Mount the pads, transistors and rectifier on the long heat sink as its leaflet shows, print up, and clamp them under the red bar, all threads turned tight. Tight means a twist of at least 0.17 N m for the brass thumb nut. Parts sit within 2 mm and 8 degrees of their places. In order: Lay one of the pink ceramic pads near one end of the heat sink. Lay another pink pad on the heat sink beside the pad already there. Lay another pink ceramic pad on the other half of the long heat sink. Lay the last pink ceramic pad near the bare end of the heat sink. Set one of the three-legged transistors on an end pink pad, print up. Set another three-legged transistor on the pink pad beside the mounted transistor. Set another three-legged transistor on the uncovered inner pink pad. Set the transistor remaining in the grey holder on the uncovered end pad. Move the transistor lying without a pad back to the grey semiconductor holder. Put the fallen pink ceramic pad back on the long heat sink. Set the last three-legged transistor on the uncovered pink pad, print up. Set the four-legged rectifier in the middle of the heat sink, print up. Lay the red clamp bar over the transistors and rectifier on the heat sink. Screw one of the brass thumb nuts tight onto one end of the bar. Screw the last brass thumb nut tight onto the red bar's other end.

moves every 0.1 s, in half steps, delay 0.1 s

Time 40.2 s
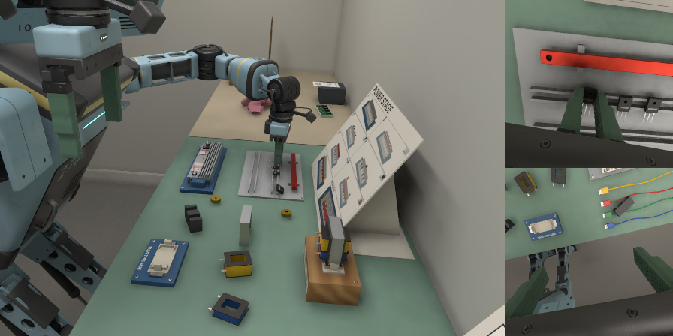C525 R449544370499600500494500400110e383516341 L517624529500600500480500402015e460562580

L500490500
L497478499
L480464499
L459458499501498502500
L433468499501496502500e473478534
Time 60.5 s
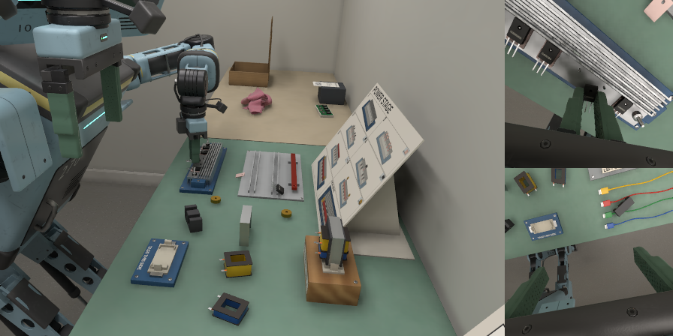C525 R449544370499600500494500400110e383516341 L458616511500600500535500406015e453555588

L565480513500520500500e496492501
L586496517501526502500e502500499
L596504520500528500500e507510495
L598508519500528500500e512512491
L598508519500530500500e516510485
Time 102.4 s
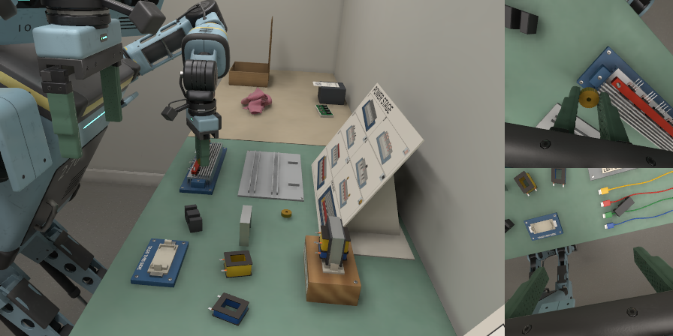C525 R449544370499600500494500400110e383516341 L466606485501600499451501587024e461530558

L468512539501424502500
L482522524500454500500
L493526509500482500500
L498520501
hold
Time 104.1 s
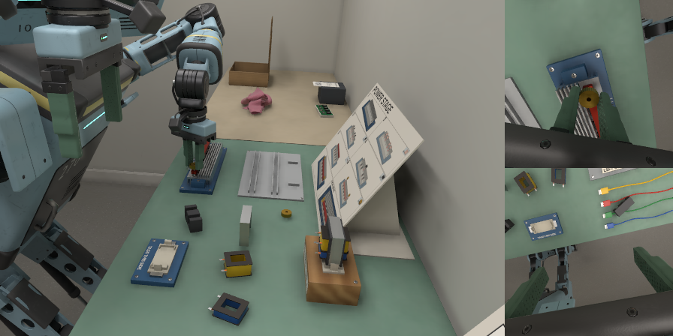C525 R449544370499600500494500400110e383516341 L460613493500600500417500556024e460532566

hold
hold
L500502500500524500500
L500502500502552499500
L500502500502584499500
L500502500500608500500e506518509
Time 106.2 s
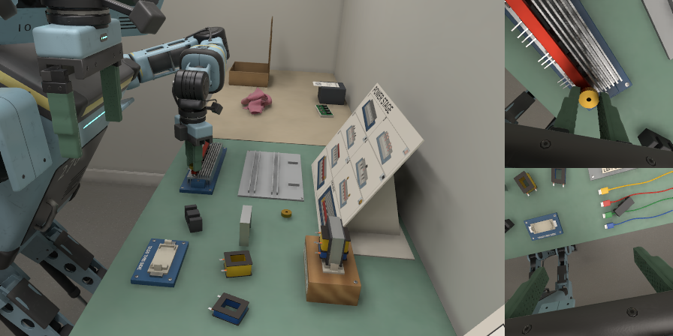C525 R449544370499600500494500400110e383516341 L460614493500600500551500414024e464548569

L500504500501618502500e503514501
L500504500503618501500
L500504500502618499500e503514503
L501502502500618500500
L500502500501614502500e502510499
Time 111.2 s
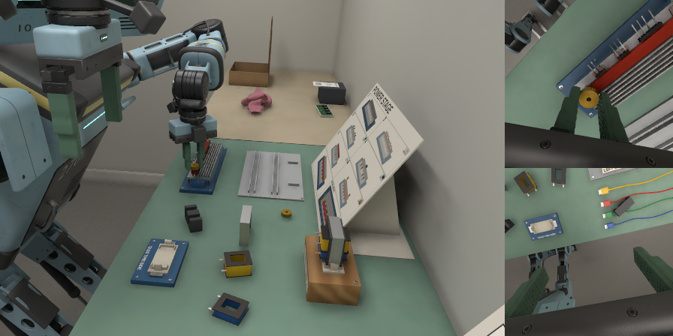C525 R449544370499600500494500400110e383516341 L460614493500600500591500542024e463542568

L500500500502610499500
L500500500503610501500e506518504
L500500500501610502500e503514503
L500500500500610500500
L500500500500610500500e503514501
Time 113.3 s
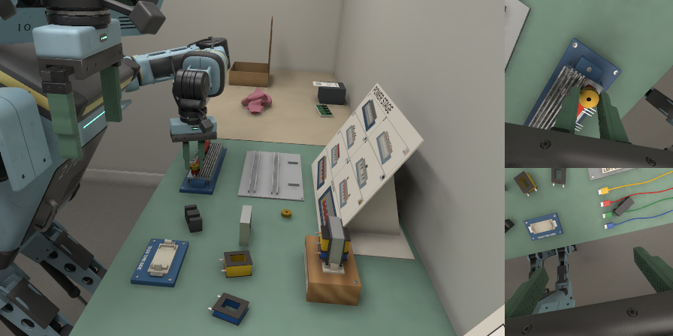C525 R449544370499600500494500400110e383516341 L460614493500600500404500471024e465555570

L500500500500450500507
L501500502500422500500
L500502500500402500500e498486501
L500500500500392500500
L500500500500390500500
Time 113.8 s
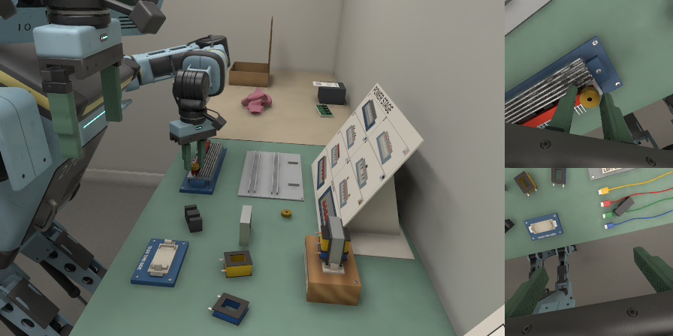C525 R449544370499600500494500400110e383516341 L460614493500600500433500426031e465553570

L500500500500390500500e498488501
L500500500499390498500
L499500498497390499500e496484500
L499500498498390501500
L500498500500390500500
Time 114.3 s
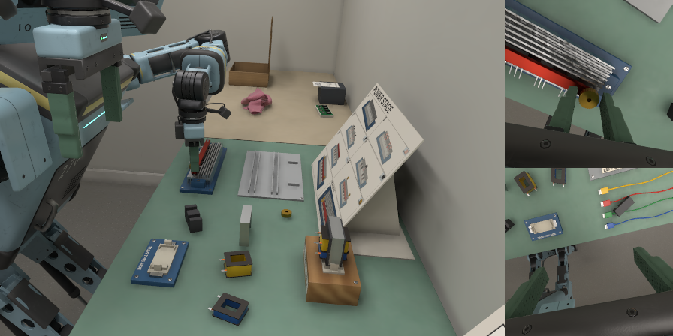C525 R449544370499600500494500400110e383516341 L460614493500600500529500404031e464549569

L500500500499390498500e497486499
L500500500499390498500
L500500500498392501500e496484500
L500500500498392501500
L500500500500390500500
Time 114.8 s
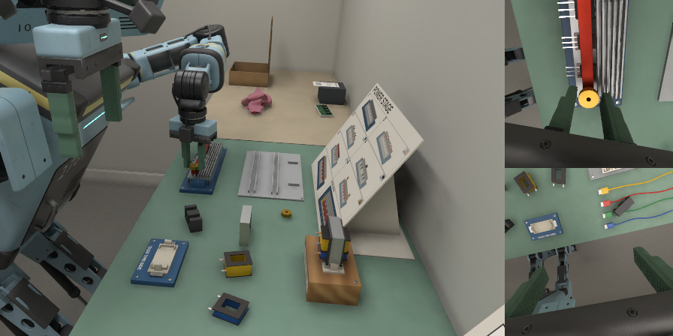C525 R449544370499600500494500400110e383516341 L460614493500600500597500476031e464545569

L500500500500390500500e496482495
L500500500499390498500
L500500500499390498500
L500500500500390500500e497484497
L500500500498390501500
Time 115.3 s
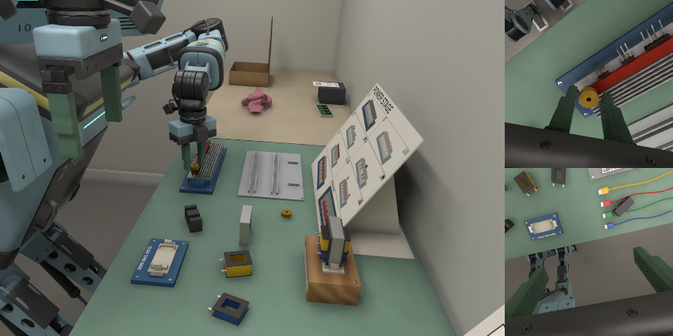C525 R449544370499600500494500400110e383516341 L460614493500600500570500571031e463542568

L500500500497390499500e493482494
L500500500500390500500
L500498500500392500500
L500500500500392500500e493478494
L500500500500394500500
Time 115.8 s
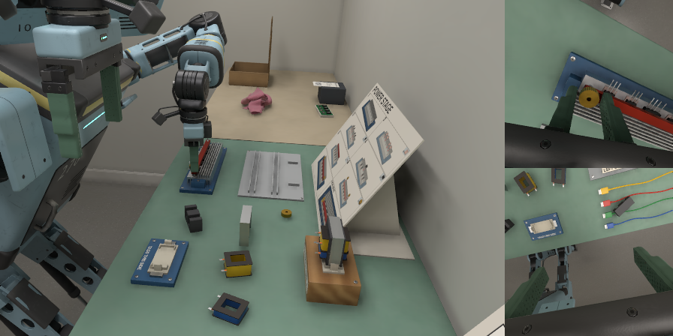C525 R449544370499600500494500400110e383516341 L460614493500600500475500597031e461537567

L500500500500412500500
L500500500499442498490
L500500500500490500500
L500500500500536500500
L500500500500574500500e503510503
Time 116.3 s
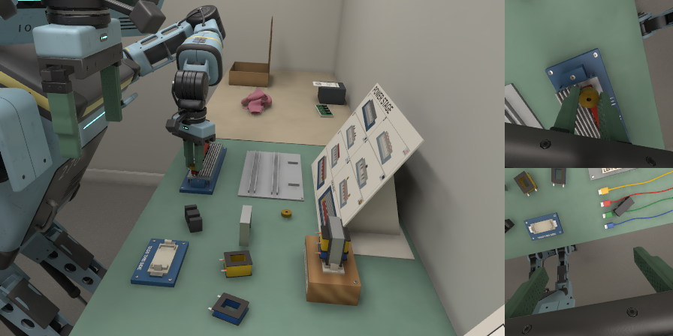C525 R449544370499600500494500400110e383516341 L460614493500600500423500564024e460534566

L500500500500598500500
L500500500500608500496
L500500500500610500500e504518505
L500500500502610499500
L500500500502610499500
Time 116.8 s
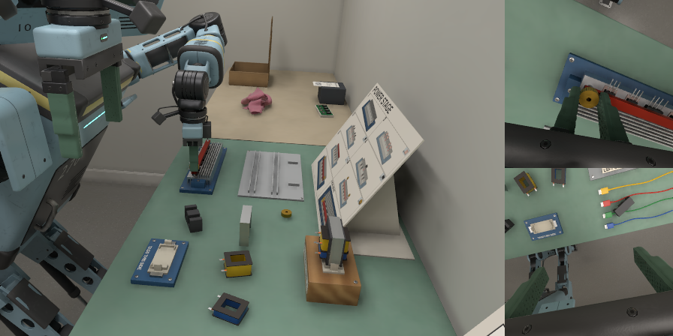C525 R449544370499600500494500400110e383516341 L460614493500600500500500600024e462538568

L500500500503610501500e505514502
L500500500503610501500
L500500500502610499500
L500500500500610500500e503514503
L500500500500610500500
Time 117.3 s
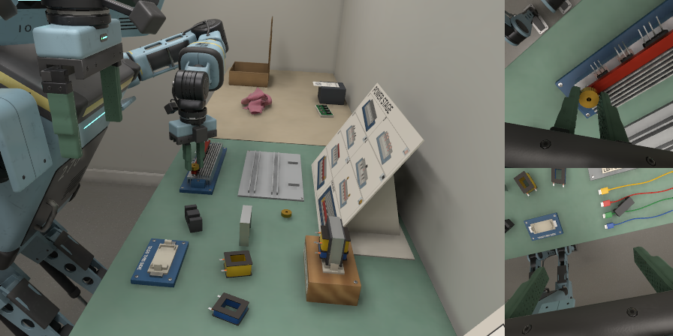C525 R449544370499600500494500400110e383516341 L460614493500600500586500551024e463543568

L500500500502610499500e504512499
L500500500503610501500
L500500500503610501500e504514500
L500500500500610500500
L500500500500610500500e501512504
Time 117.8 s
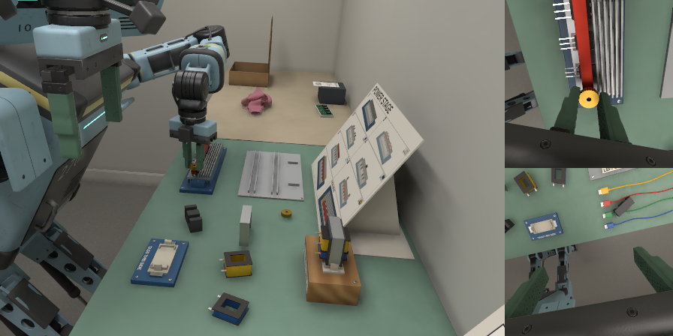C525 R449544370499600500494500400110e383516341 L460614493500600500588500452024e464547569

L500500500501610502500
L500502500501610502500e502508499
L500502500502610499500
L501502502502610499500
L501502502501610502500e501510502
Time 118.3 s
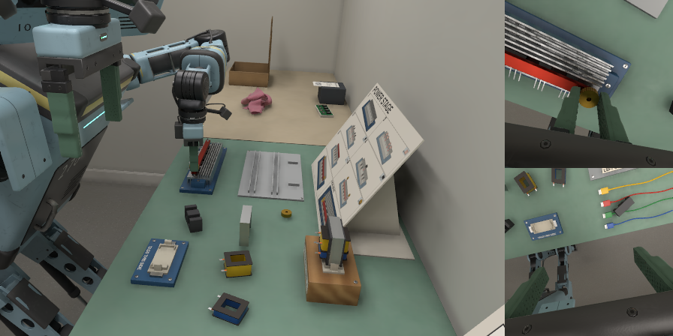C525 R449544370499600500494500400110e383516341 L460614493501600500504500400024e465550569

L500502500503610501500
L500502500502610499500
L500502500502606499500
L500502500503588501500e503506501
L500502500501564502500
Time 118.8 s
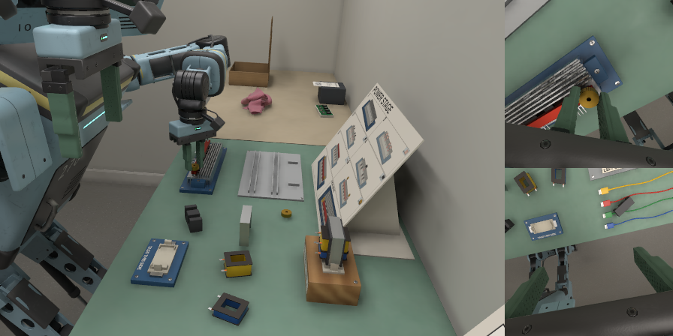C525 R449544370499600500494500400110e383516341 L460614493500600500417500445024e465554570

L500502500500534500500
hold
hold
L500502500500476500510
L500500500500450500507
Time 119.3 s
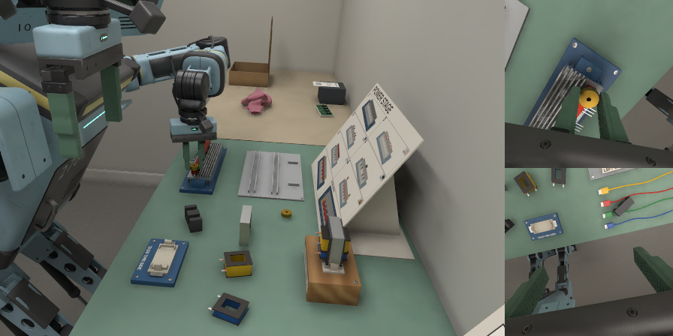C525 R449544370499600500494500400110e383516341 L460614493500600500404500472024e465554570

L500500500500422500500e498488501
L500500500499400498500
L500500500499392498500
L500500500498390501500e496488501
L500500500498390501500
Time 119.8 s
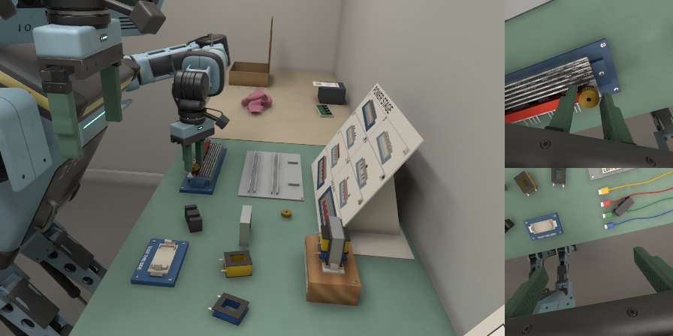C525 R449544370499600500494500400110e383516341 L460614493501600500449501414031e465552569

L500498500500390500500
L500498500500390500500e497484499
L500500500499390498500
L500500500499390498500
L500500500498390501500e496486500
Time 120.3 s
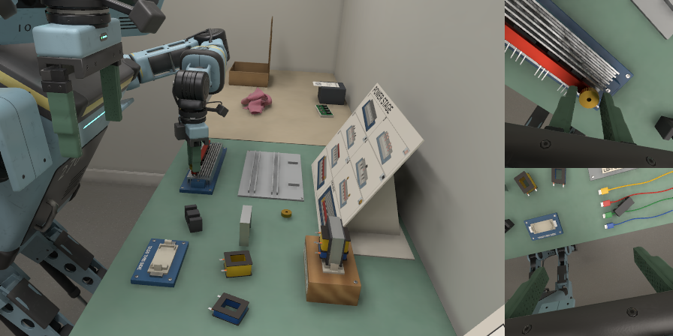C525 R449544370499600500494500400110e383516341 L460614493500600500548500412031e464548569

L500500500498390501500
L500500500500390500500
L500500500499390498500e497484497
L500500500499390498500
L500500500500390500500
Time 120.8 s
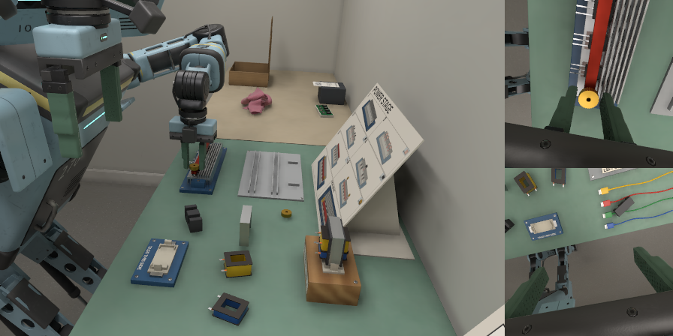C525 R449544370499600500494500400110e383516341 L460614493500600500600500496031e463545569

L500500500498390501500e496486495
L500500500497392499500
L500498500499392498500e495480498
L500500500500390500500
L499500498500390500500e496480495
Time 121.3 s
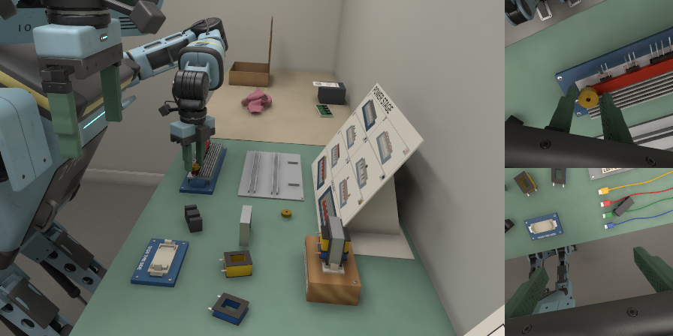C525 R449544370499600500494500400110e383516341 L460614493500600500555500584031e462541568

L500500500500390500500
L500498500500390500500e494480496
L500500500497390499500
L500500500497394499500e492480497
L500500500500412500500
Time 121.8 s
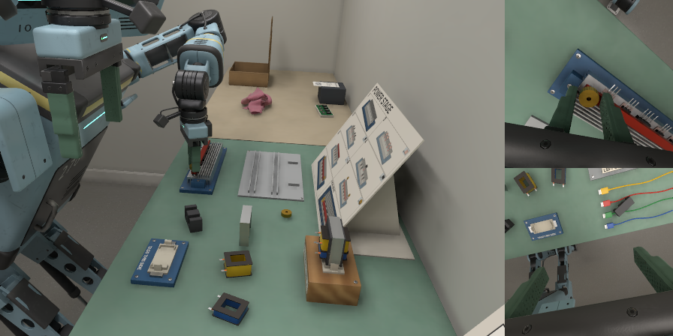C525 R449544370499600500494500400110e383516341 L460614493500600500456500590031e461536567

L499500498500440500490
L500500500500490500500
L500500500500538500500
L500500500500574500500e503512503
L500500500501598502496
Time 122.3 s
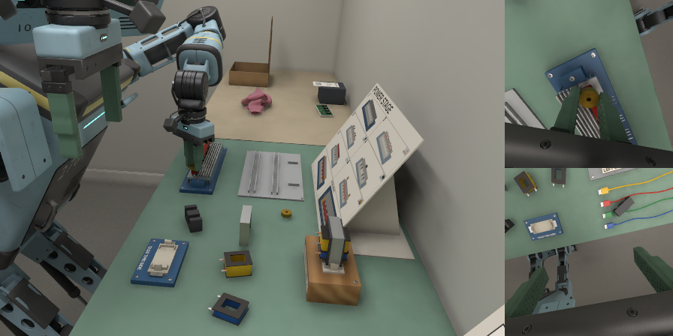C525 R449544370499600500494500400110e383516341 L460614493500600500430500572024e461535566

L500500500503608501500
L502500499502610499500e506516504
L502500499500610500500
L502500499500610500500e504516505
L502500499500610500500
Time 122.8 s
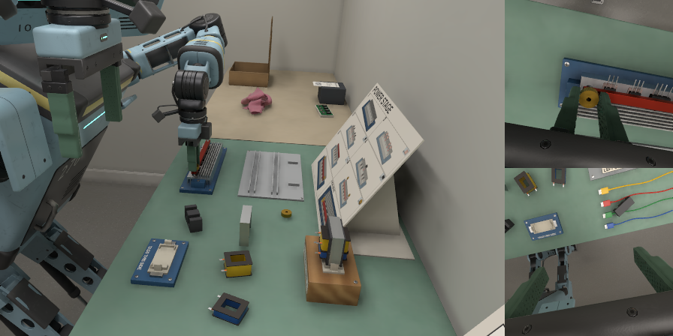C525 R449544370499600500494500400110e383516341 L460614493500600500521500598024e462539568

L502500499502610499500
L502500499502610499500e503510503
L502500499500610500500
L500500500500610500500
L500500500500610500500e503514501
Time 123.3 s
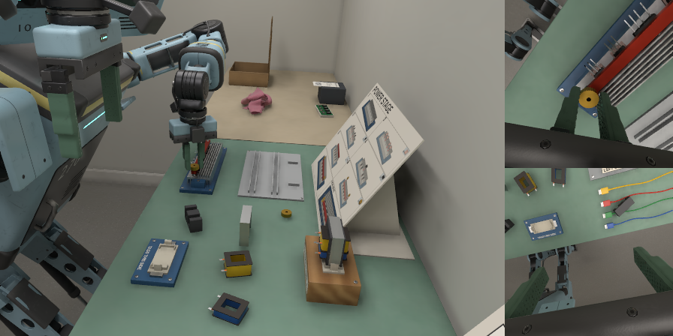C525 R449544370499600500494500400110e383516341 L460614493500600500595500532024e463544569

L500500500502610499500
L500500500502610499500
L500500500503610501500e504512500
L500500500501610502500
L500500500501610502500e502510499
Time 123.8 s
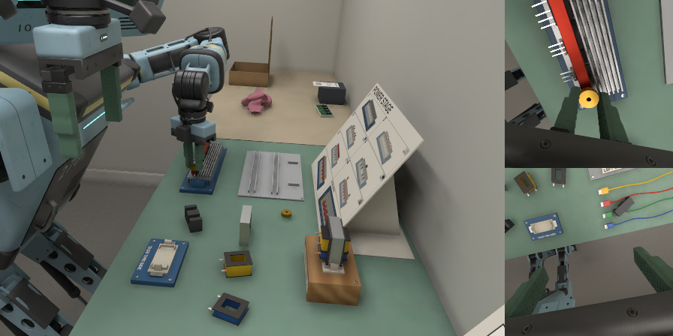C525 R449544370499600500494500400110e383516341 L460614493500600500576500435024e464548569

L500500500501610502500
L500500500502610499500e503510497
L500502500502610499500
L500502500503610501500e504510499
L500502500503610501500
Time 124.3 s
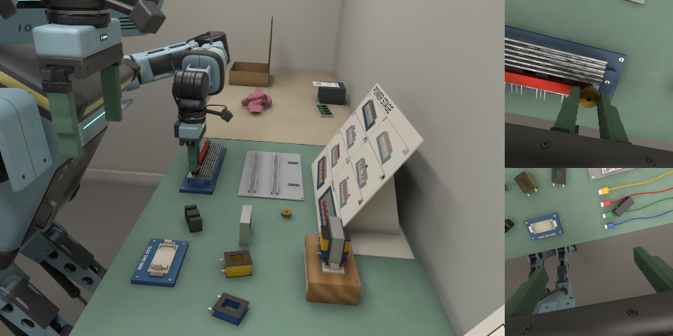C525 R449544370499600500494500400110e383516341 L460614493501600500483500401024e465551570

L500502500503610501500e503510503
L501502502500606500500
L501502502500588500500
L501502502502564499500e501502497
L501502502502534499500
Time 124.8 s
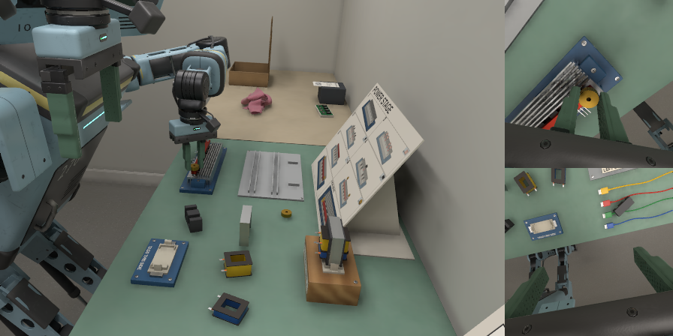C525 R449544370499600500494500400110e383516341 L460614493500600500409500458024e465554570

hold
hold
L501502502500476500510
L501502502500448500507
L501500502500418500500
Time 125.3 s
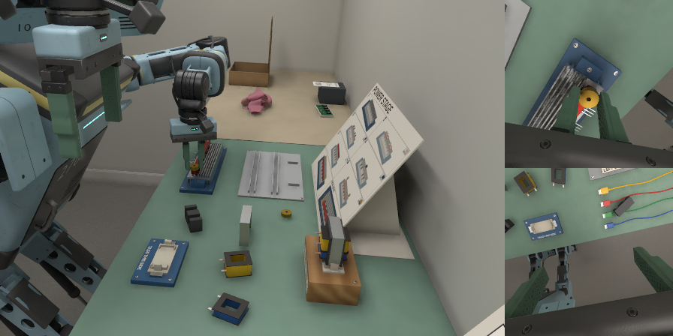C525 R449544370499600500494500400110e383516341 L460614493500600500406500466026e465554570

L500500500500396500500e498486501
L499500498500388500500
L499498498499386498500e498486501
L500500500499386498500
L500500500498386501500e496486501
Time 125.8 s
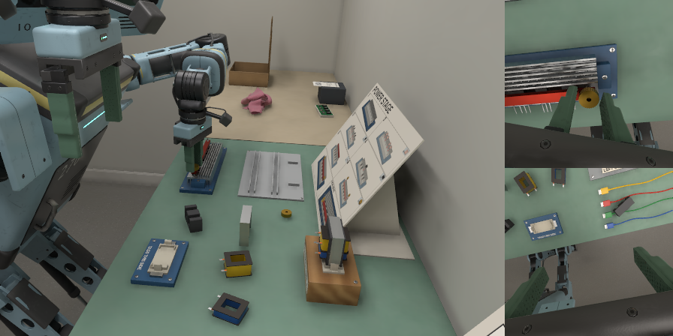C525 R449544370499600500494500400110e383516341 L460614493500600500471500404031e465551569

L500500500498386501500
L500500500500386500500
L500500500500386500500e497482497
L500498500499386498500
L500500500499386498500
